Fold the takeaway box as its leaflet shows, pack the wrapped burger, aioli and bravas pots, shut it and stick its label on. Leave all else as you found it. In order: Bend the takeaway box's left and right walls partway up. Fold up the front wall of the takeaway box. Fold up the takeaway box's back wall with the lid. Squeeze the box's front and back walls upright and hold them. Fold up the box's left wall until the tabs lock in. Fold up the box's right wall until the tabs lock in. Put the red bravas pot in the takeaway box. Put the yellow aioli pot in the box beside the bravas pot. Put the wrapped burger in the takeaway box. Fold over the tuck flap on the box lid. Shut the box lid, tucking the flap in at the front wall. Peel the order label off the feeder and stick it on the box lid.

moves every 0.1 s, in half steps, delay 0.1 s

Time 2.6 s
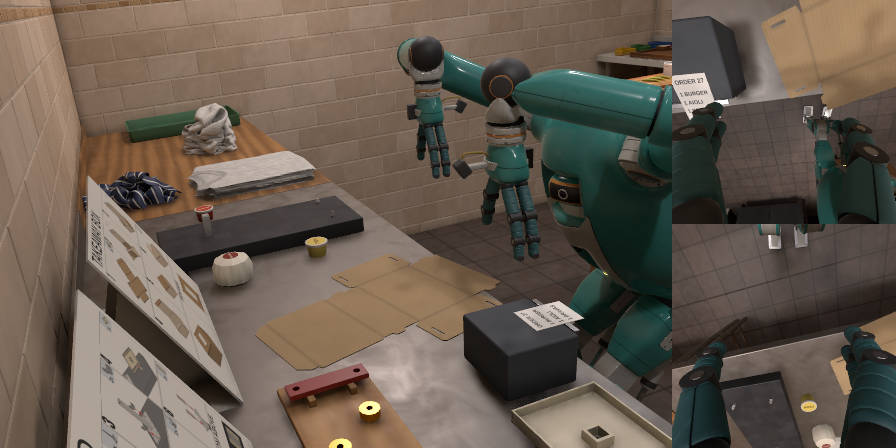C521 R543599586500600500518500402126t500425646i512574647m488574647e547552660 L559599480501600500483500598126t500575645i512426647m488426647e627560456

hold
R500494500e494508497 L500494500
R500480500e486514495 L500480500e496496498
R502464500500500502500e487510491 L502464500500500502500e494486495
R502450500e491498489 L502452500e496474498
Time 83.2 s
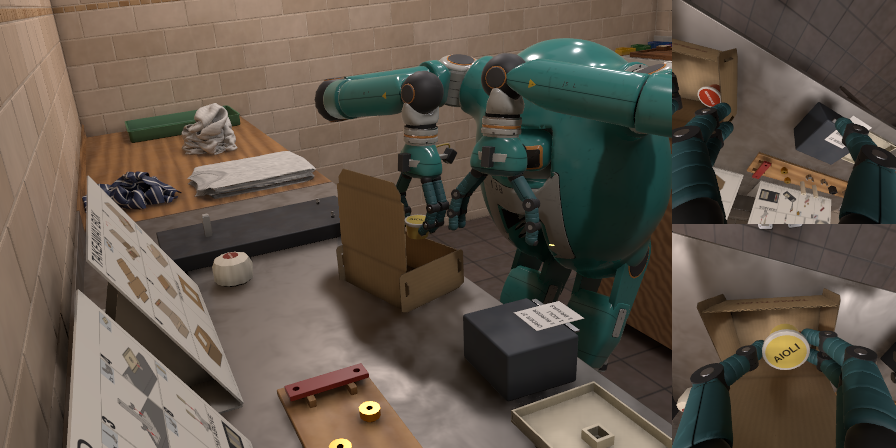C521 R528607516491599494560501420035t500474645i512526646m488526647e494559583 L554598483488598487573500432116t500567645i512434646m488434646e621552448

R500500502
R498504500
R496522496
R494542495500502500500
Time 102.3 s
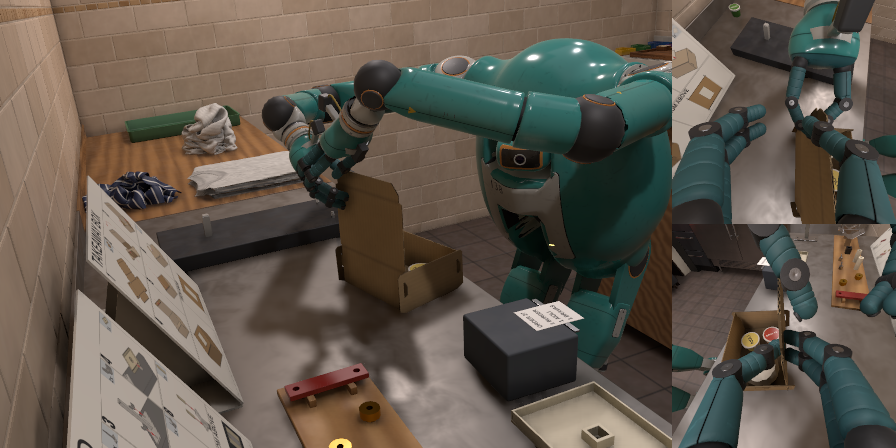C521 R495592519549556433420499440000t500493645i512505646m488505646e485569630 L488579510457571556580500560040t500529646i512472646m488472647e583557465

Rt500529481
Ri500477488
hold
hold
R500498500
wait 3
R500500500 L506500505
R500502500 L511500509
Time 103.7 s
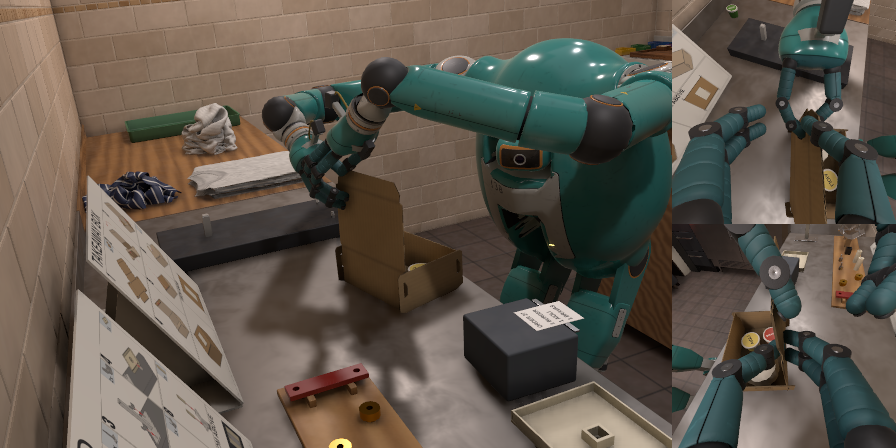C521 R495592519549556433420499440000t500493644i512505646m488505646e485569630 L491578512457571556580500560038t500527645i512472646m488472647e586557463

L517506514
Ri500480488m500475485 L515510511t500506501
L513514509t500508502
L509518507t500509502
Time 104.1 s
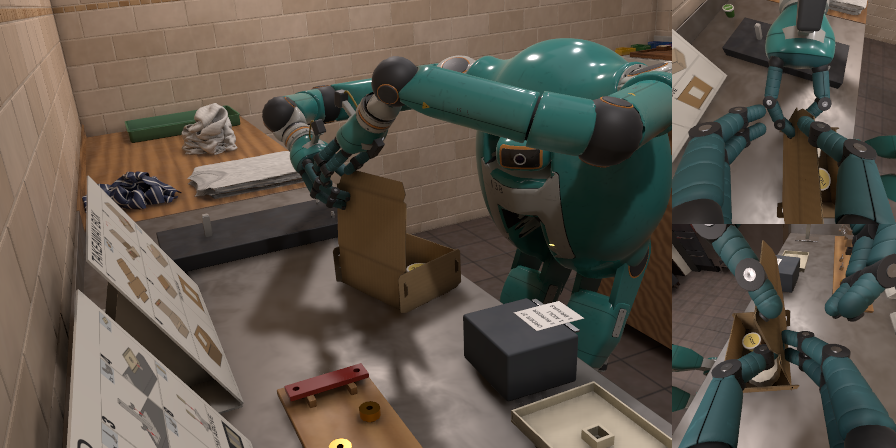C521 R495592519549556433420499440000t500492645i512504646m488506646e485569630 L494579515457571556580500561035t500524644i512472646m488472647e588558462

L504522502t500510502e504504496
L500524500t500511502
Lt500510502
Lt500509502
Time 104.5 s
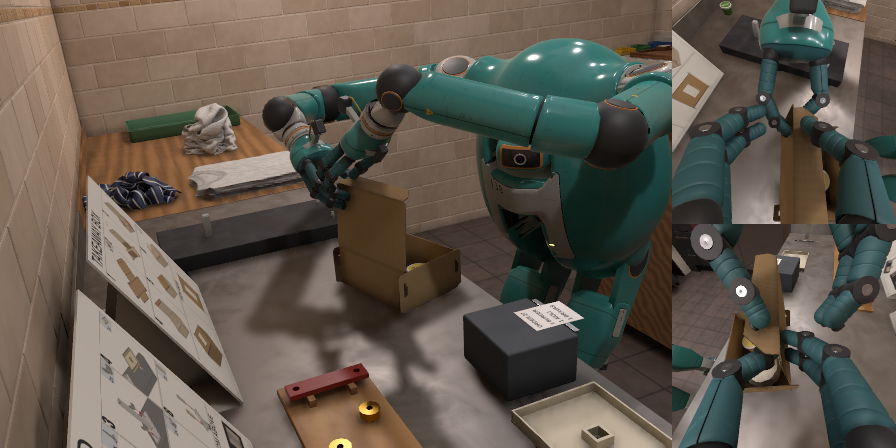C521 R495592519549556433420499440000t500492645i512504645m488506646e485569630 L495582516457570557580500561038t500527645i512472646m488472647e589559461

hold
hold
Lt500502500
Lt500501500
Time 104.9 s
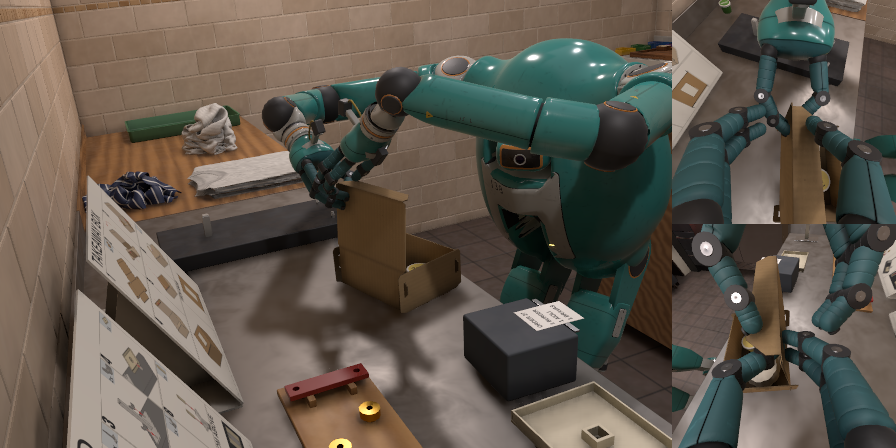C521 R495592519549556433420499440000t500492645i512504646m488506646e485569630 L495582516457570557580500560044t500533646i512472646m488472647e589559461

Rt500523486i500485492m500480490 Lt500501500
R498502500t500508496i500495498m500493497 L498506500t500499500
R496500504t500499500i500501500m500501500
R486502521500500500500t500498500i500502500m500502500 Lt500498500
R472502538t500497500i500503500m500503500 Lt500497500
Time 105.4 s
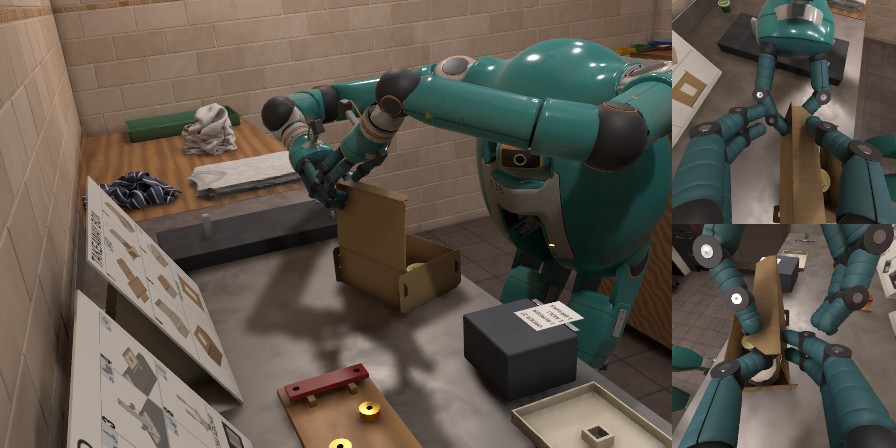C521 R495592520549556433420499440000t500490645i512506646m488507647e485569630 L495583516458570557580499560044t500533646i512472646m488472647e589559461

R457506550t500497500i500504500m500504500e503492532
R449510547504500498500t500488500i500513500m500513500 Lt500496500
R446520523508498499500t500482500i500519500m500519499 L498506500
R442532494512498497500t500486500i500517500m500515499 L500506500t500497499
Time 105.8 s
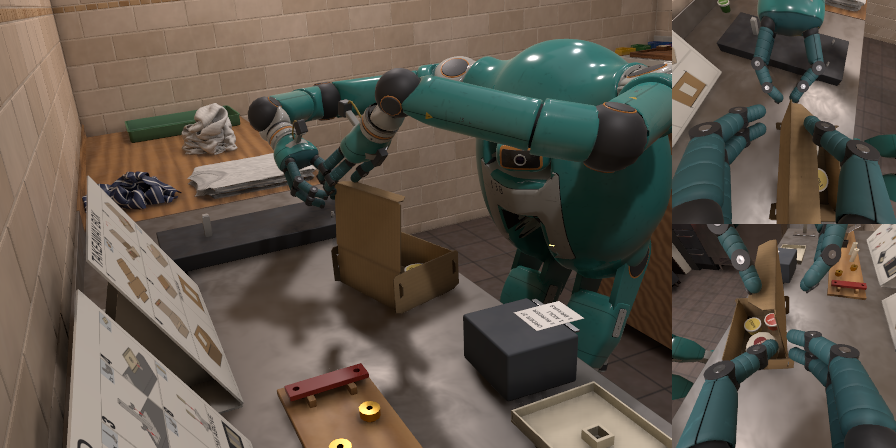C521 R485594529549557434420500440016t500482645i512514646m488516647e485568636 L495583516458571557580499560041t500530646i512472646m488472647e589559461

R439548470518498496500m500509500 L509510507
R440556456523498494500 L521514514t500498499
R469560451527496495500 L527516517
R501564452531496495500 L527518517
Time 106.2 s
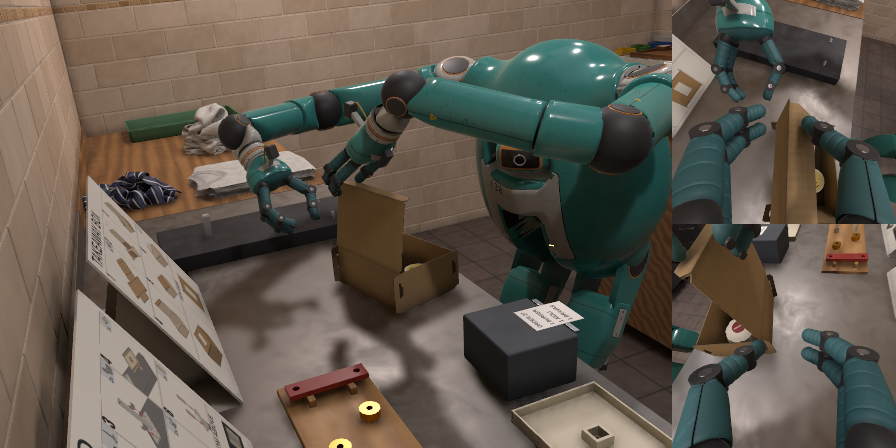C521 R473604523553563443421512440039t500471645i512528646m488527646e484571620 L498584518458571557580500560039t500528645i512472646m488472647e591560460

R529568451535496493500 L526518519
R547570448537496492500 L526520519
R552560457535496493500 L525520516t500501501
R547548470529496495500 L523522516
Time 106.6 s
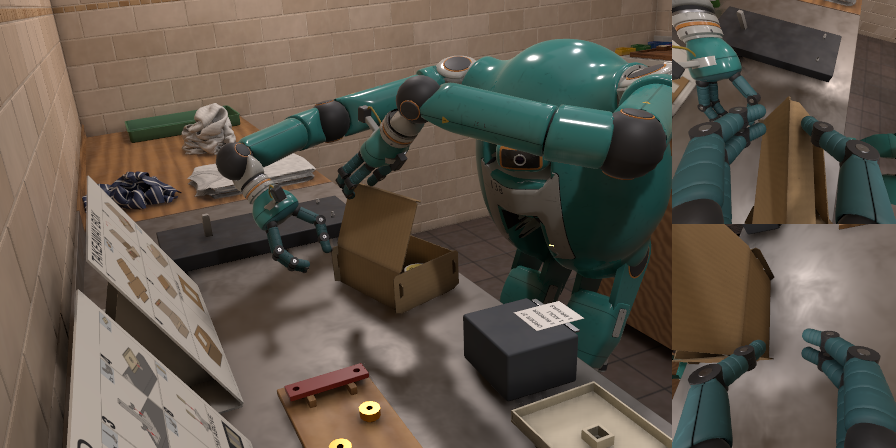C521 R480619513559572463425532442040t500471645i512528646m488528646e489573598 L504588522458571557580500560039t500528645i512472646m488472647e594561458

R537530488518498498500 L521524516497500494500
R530518499512498499500 L520528518493500487500e496490504
R516508504506500499500 L522534520487500487500e489484507
L524542520483500486500e487484509
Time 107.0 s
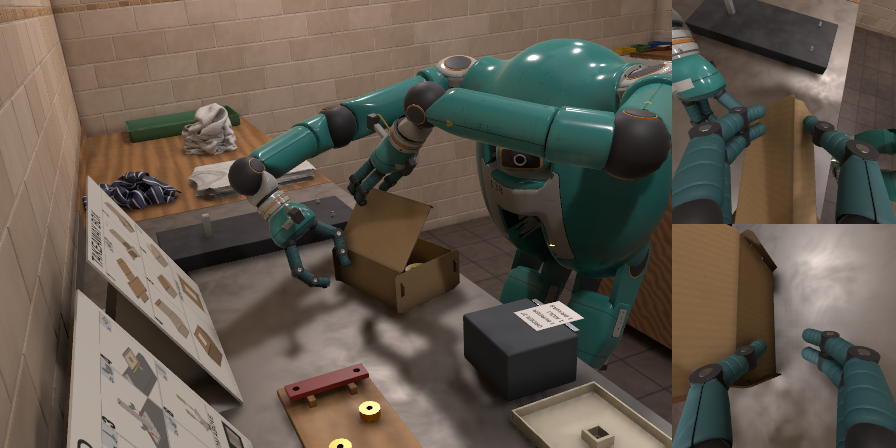C521 R487625511561575474427540445038t500473645i512528646m488528646e492574589 L509593526462575554580497560041t500530646i512472646m488472647e595561457

Rt500497501 L522546518476500494500
L519540516470500501500t500497499
Rt500496501 L517538514469500509500t500496499
Rt500496501 L513534511472500515500t500494499
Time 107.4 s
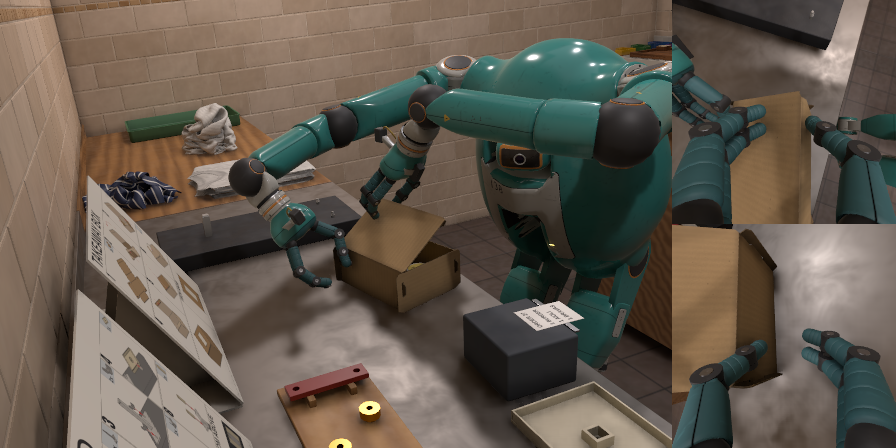C521 R488625511561575474427542446038t500473645i512528646m488528646e493574589 L514602530465584540580505560043t500532646i512472646m488472647e592558459

L509528507478498518500
Rt500496501 L506520503484498519500t500493499
Rt500495501 L502510500491500513500
L498504498t500493499
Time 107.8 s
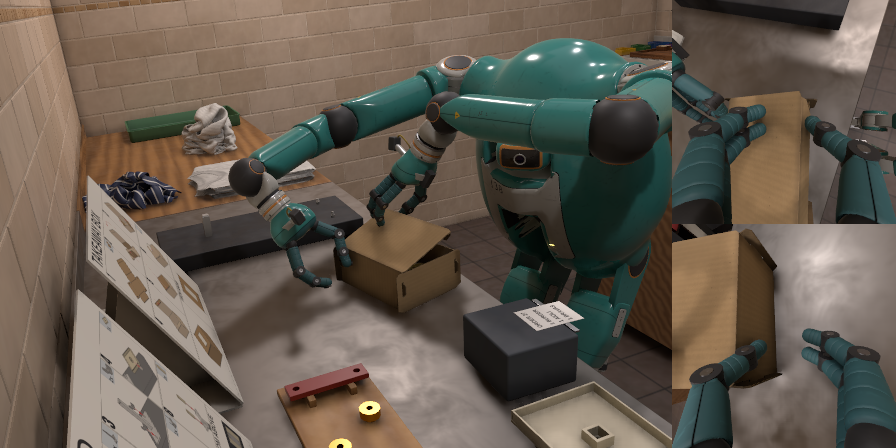C521 R488625511561575474427542446039t500472645i512528646m488528646e493574588 L516607532454584528578522559042t500531646i512472646m488472647e592557459

Lt500493499
hold
Rt500495501 Lt500493498
Lt500493498
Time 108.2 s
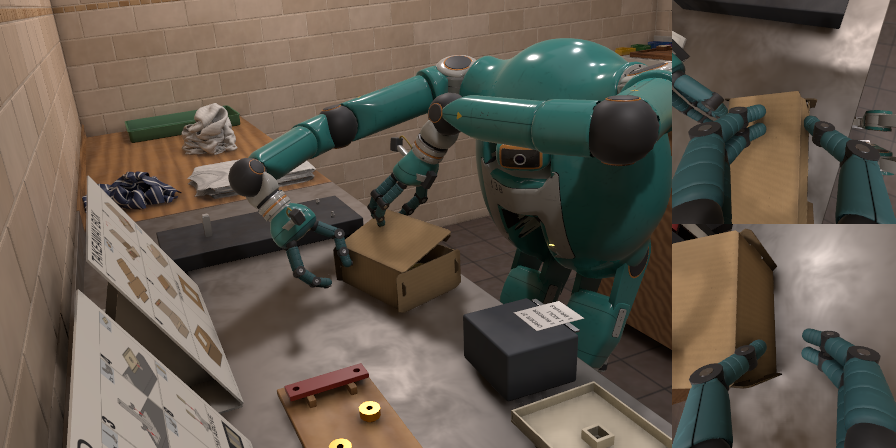C521 R488625511561575474427541446039t500472646i512528646m488528646e493574588 L517607532454584528578523558041t500530646i512472646m488472647e592557459

Lt500493498
hold
hold
Rt500495500 Lt500494499
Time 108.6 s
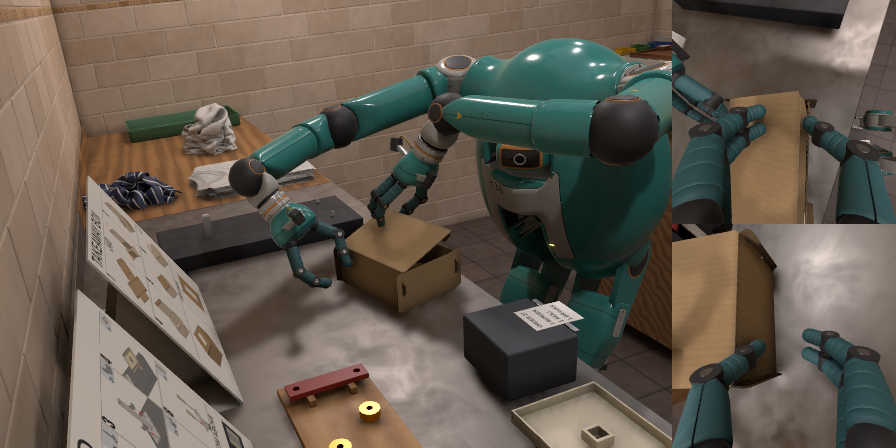C521 R488625511561575474427541446040t500471646i512528646m488528646e493574588 L517607532454584528578523558040t500529645i512472646m488472647e592557459

hold
L493502493
L493506493498500504500
L494510495493500507500
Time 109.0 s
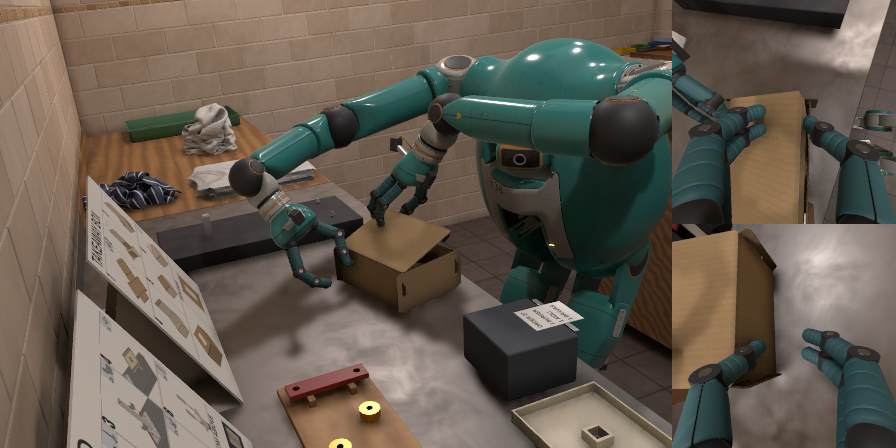C521 R488625511561575474427541446040t500471645i512528646m488528646e493574588 L516607532454584528578524558040t500529645i512472646m488472647e592557459

L498512498491498511500
L498514498493498511500
L498514498493500509500
L498512496498500504500
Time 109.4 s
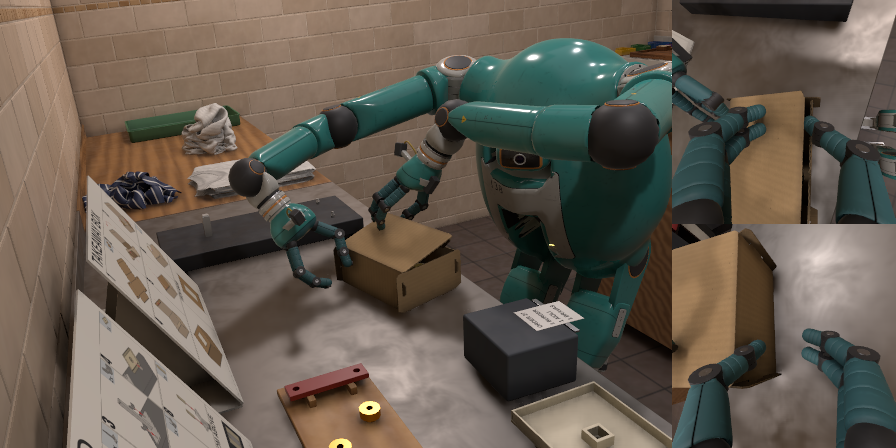C521 R488625511561575474427541446040t500471645i512528646m488528646e493575588 L517610532448582524576531557040t500529645i512472646m488472647e592558459

L496510496502500498500
L496508496507498491500t500493499
L498508498510498485500e496496502
Rt500495501 L502508500510500485500t500492499
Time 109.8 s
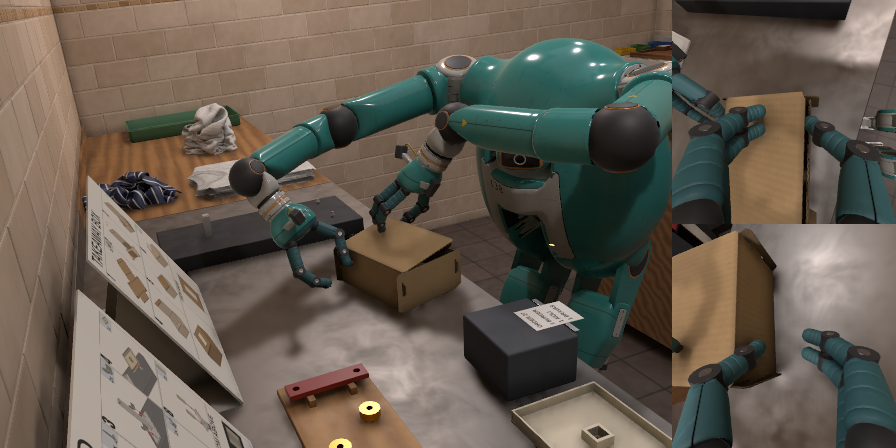C521 R488625511561575474427541446040t500471645i512528646m488528646e493574588 L517611532450583526577528558042t500530646i512472646m488471646e592559459

L504508500511500485500
L502506500514498481500
L500506500516498477500m500505500
L500502500516500479500m500505500
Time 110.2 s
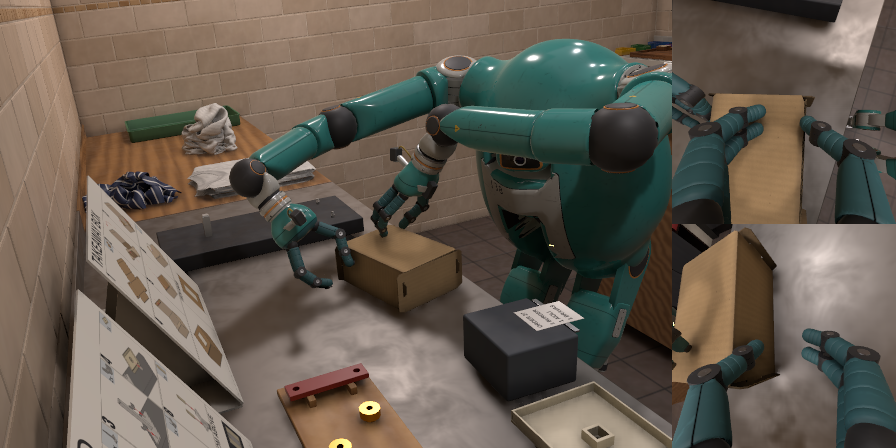C521 R488625511561575474427541446043t500468646i512528646m488528646e492575589 L518612533460586533579514560037t500525645i512472646m488470647e592559459

Rt500499500 L500502500512500483500t500503500
Rt500501500 Lt500505500m500505499
Lt500505500m500506499
Rt500502500
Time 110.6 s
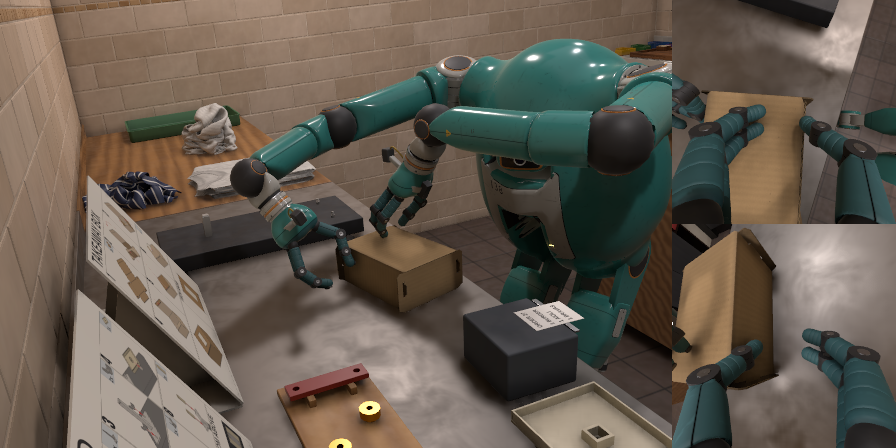C521 R488625511561575474427541446043t500468646i512528646m488528646e492575589 L518612533468587538580503560039t500527645i512472646m488470647e591560460

Rt500502499
R498494500t500499499i500503500m500503500 L500502500m500507500
R496474498e498478498 L489488493
R494448495m500503500 L478474482
R490424495 L477462470500502502500m500499500
